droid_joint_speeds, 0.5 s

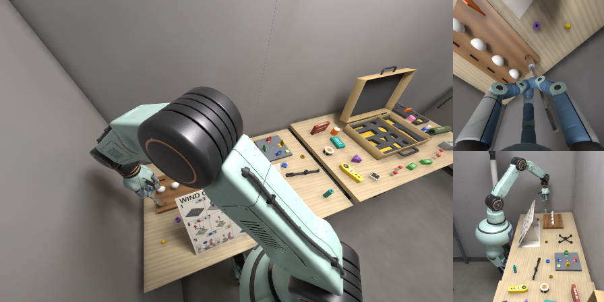R joints -48 38 87 -6 52 -57, 376 416 195, 0 -1 -100, -31 95 0, 0, tips 0 -2 143, 6 2 145, -6 3 144. Torso joints 305. Base. Camera 43 189 771, 60 -17 -78, -27 -96 0

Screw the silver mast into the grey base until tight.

[0.00, -0.10, -0.04, 0.01, 0.14, -0.03, 1.00, 0.000, -0.037, 0.029, 0.048, 0.027, 0.047, -0.048, 0.026, 0.047, 0.000, 0.000, 0.000, 0.000]
